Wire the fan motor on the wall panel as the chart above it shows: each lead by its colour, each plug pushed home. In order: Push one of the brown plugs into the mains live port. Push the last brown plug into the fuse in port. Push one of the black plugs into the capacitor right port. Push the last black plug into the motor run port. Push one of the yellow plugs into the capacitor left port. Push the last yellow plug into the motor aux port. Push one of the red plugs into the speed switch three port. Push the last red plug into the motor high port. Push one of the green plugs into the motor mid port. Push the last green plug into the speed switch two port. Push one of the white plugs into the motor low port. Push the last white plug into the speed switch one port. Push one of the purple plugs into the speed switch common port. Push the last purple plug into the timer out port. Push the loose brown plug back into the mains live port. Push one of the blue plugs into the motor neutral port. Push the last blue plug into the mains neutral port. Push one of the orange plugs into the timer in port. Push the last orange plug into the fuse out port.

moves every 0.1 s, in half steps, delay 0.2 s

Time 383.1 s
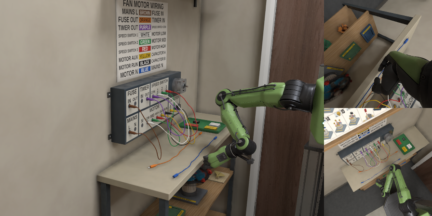C513 R558649618472535589419542459012t518528606i518565608m506544574r490540566e578582646

hold
hold
hold
hold
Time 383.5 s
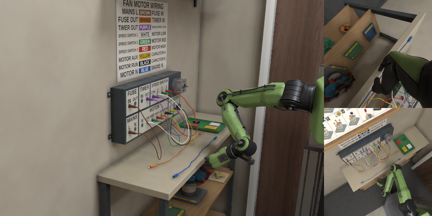C513 R559650620474535590419543460012t518528606i518565608m506544574r490540566e579583647

R498502496
R498494496e500486500
R499480497e500472500
R499468497e497458501
R499458497e494450499
R499448497e492444498
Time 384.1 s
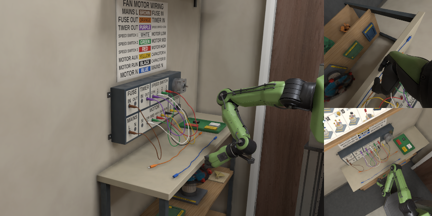C513 R559648620475535590419543460012t518528606i518565608m506544574r490540566e580581647

R499448497e492444498
R499452497e494446499
R498452499e494448499
R497454498e496448500
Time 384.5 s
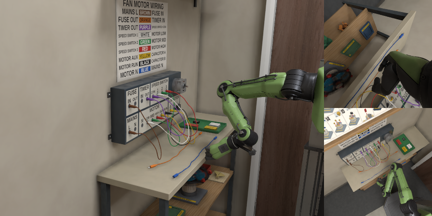C513 R559637620474535590419543460012t518528606i518565608m506544574r490540566e579571646

R497458498e496450500
R498456499e496448500
R499456497e496448500
R498456496e496448500
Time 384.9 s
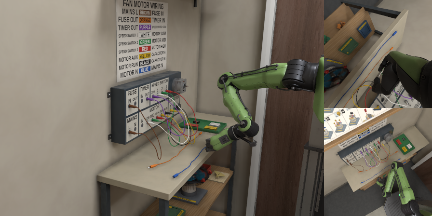C513 R559626620474535590419543460012t518528606i518565608m506544574r490540566e579559646

R497456498e496448500
R498454499e496446500
R499454497e496446500
R499456497e496448500
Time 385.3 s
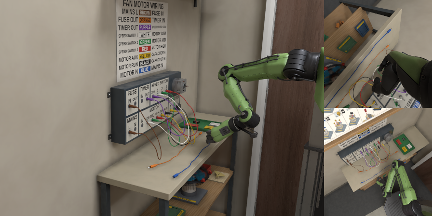C513 R559617620474535590419543460012t518528606i518565608m506544574r490540566e579551646

R498462496e499450502
R497474498e501456503
R498486496e499470502
hold
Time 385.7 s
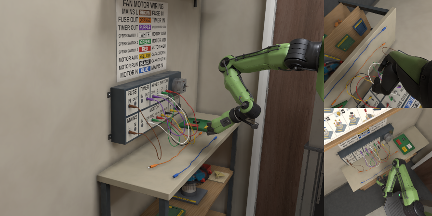C513 R559607620474535590419543460012t518528606i518565608m506544574r490540566e579541647

R500502496
hold
hold
hold
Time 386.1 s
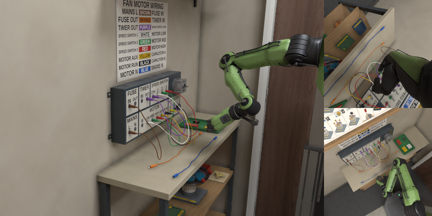C513 R559605620475535590419543460012t518528606i518565608m506544574r490540566e580539647

B500500492
B500500479
B500500469
B500500472
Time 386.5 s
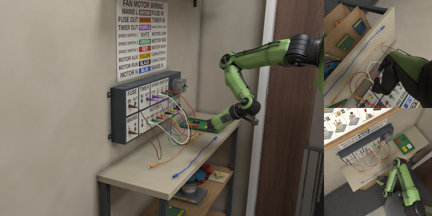C513 R560605621476535590418543461012t518528606i518565608m506544574r490540566e580539647

R504502498
hold
hold
R514498488
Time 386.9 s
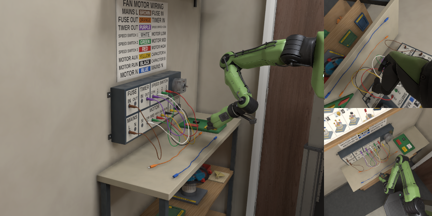C513 R561606630482536591417543466012t518528606i518565608m506544574r490540566e585538654

hold
hold
hold
hold
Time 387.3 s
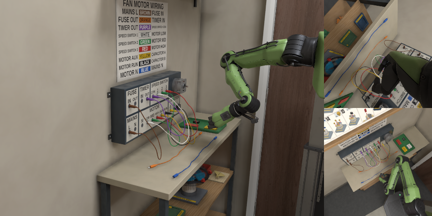C513 R563604629481535592416543466012t518528606i518565608m506544574r490540566e584537654

hold
hold
R508520514501508503500
R509536540500518507500
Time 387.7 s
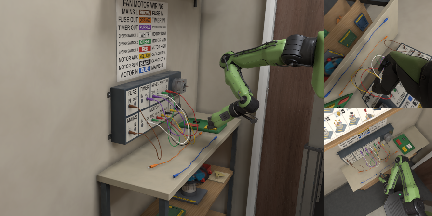C513 R562605629481535592416543466012t518528606i518565608m506544574r490540566e584537654

R512550566500526512500
R514558581499532513500
R520560591498536515500
R524558596499536518500
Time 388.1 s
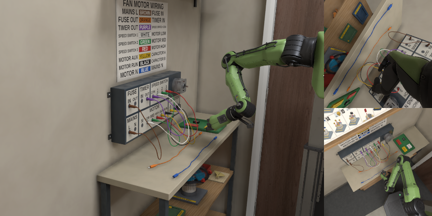C513 R564612640493535594410538479012t518528606i518565608m506544574r490540566e587537655

R526554597498536520500
R529552599497536521500
R531548600497536524500
R533544601498534527500
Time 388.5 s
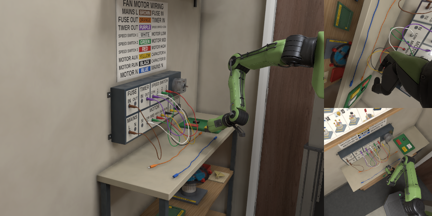C513 R569623662514536592403525504012t518528606i518565608m506544574r490540566e596540660

R531540603496534530500
R526538604495532532500
R514538602490526532500
R501538592487520529500
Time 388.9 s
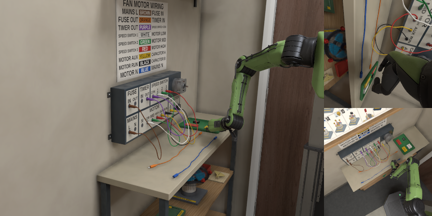C513 R576632684529543586405505530012t518528606i518565608m506544574r490540566e605543663

R497542559484514519500
R498542522485508510500
R499526502491502504500
hold
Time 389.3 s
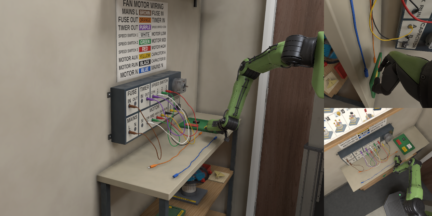C513 R577642701532556577410493543012t518528606i518565608m506544574r490540566e610546664

hold
hold
hold
R502500497500500500500
R503500499
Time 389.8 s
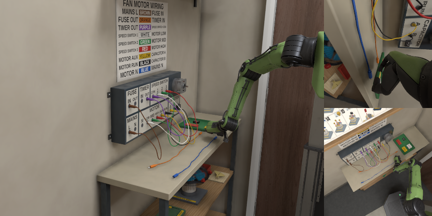C513 R577644701532558575410493544012t518528606i518565608m506544574r490540566e611547664

hold
hold
hold
R504514498498502499500t500501500
R505530496497504498500
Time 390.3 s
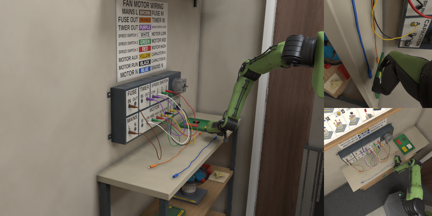C513 R577644701532558575410493544012t518528606i518565608m506544574r490540566e611547664

R503536495495506497500
R502532497495504497500
R501520498
Rt500504501i500496500
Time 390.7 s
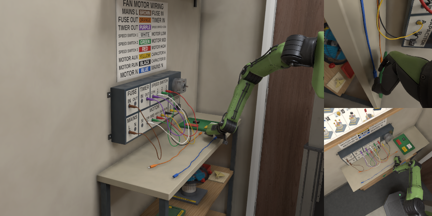C513 R577649701535559572412496547011t518529606i518565608m506544574r490540566e613552662

Rt501504501
Ri501495500
Ri501494500
Rt502502500
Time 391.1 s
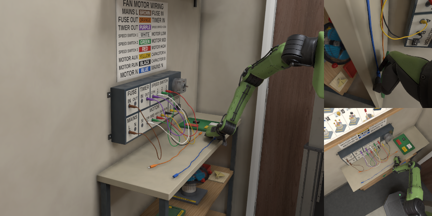C513 R577651701536560571412497547008t516531606i517565608m506544574r490540566e614554661

Ri501494500
Rt502502500
Rt501502500i501494499
Rt501503500
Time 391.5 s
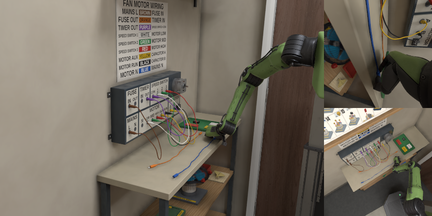C513 R577651701536560572412497547005t516533606i518562608m506544574r490540566e614554661

Ri501494499
hold
Rt501497500
Rt501499500i500498499
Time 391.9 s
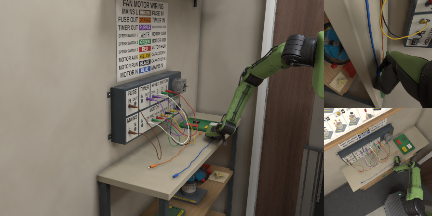C513 R577651701536560572412497547002t517536606i518561608m506544574r490540566e614554661

Rt501503498i501495497m500500498r500501498
Rt502507497i502492496m500500497r500500497
Ri502491496m500500497r500500497
R503502495m500500497r500500497
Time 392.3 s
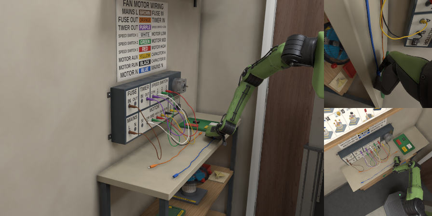C513 R577651701536560571412497547002t517535605i518560608m507544574r490540565e614554661

R503482495502496501500t501505498m500500497r500500497
R502456497507494504500m500500497r500500497
R501438498517494503500m500500497r500501497
R502438497520494502500t500505498i500494498m500500497r500501497
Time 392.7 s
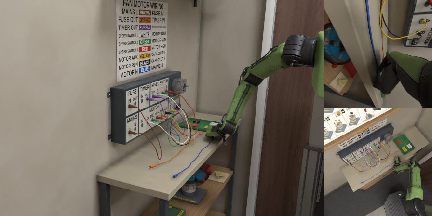C513 R577649701535560572411496546000t518536605i519558607m507544570r490540561e614552662

R502460497513496501500t500506497i500493497m500500497
R502484497i501493496m500500497r500501498
R501498498
Rt501503498i501496498m500501498r500501499
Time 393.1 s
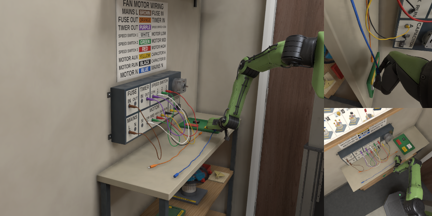C513 R577637701531553579410490542000t517536606i518558608m507544565r490541557e609544664

Rt501502499i501497499
Rm500501500
R503504490501498494500i500497498
R506514478501494482500t500504499i500496498m500500501r500500501
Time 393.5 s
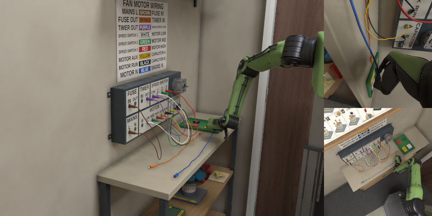C513 R577637701531552579410490542001t518536606i519558608m507545563r490542556e609544664

R507518465502486466500
R504514454502476454500
R496506437505470449500
R481500416508468451500
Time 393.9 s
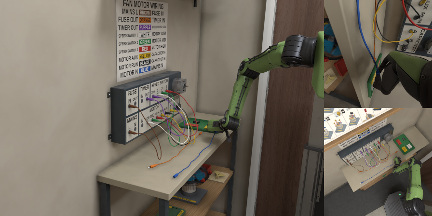C513 R578639697534547581407502537001t518536606i518558608m507545564r490542557e610546664

R466496401510470457500
R454494393507470462500
R448492392503470467500
R446492393501468471500
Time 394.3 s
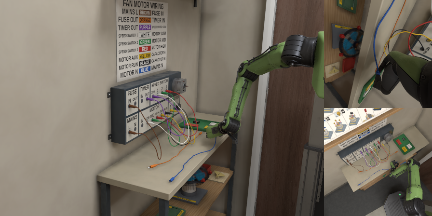C513 R573639681528532590407534517001t518536606i518558608m507545564r490542557e608549662

R446494393501468471500
R447494394502470469500
R447494394502470469500t500504498
R447494394503472467500t500505497i501495497r500500499
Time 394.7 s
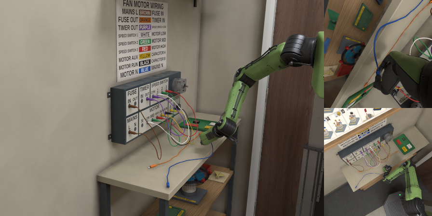C513 R560636659513526596417555497001t518536606i518558608m507545564r490542557e603556656

R450494397506476466500t500506497i501494497m500500499
R451494403507480465500i501493497
R452496406507484462500t501507496i502492496r500501499
R453498407507488457500t501508496
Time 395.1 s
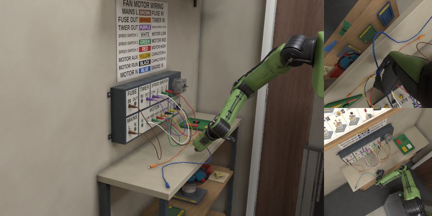C513 R548634637500522597434574483000t517536606i518558608m507545564r490542556e600569646

R450488412507492453500
R443470419507492453500i501492495
R430456446507486462500
R413450482506476475500
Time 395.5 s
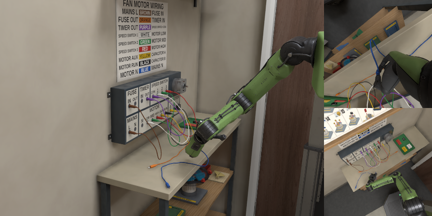C513 R535630617498518598466593483000t517536606i519558608m507545563r490543556e591582620

R401452513507468485500
R398458530508462491500
R399462535510460492500
R400460538511460493500
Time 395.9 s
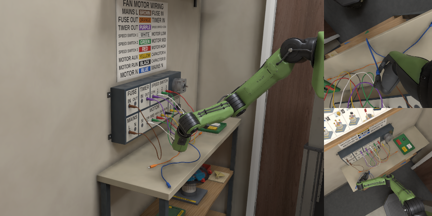C513 R518621615486515598485597483000t517536606i519558608m507545563r490543556e582578614

R406466537509466493500
R419482533504478498500
R438494530497490501500
R453498523497494501500
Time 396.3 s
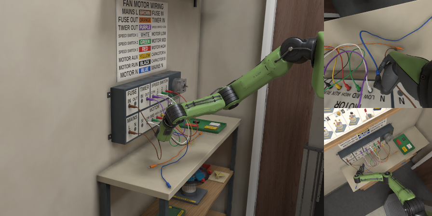C513 R496612623461510592496599487000t517536606i519558608m507545563r490543556e575571615

R470498515497496501500
R490500505
Rt501505498i501494497
Rt500503499i500496498
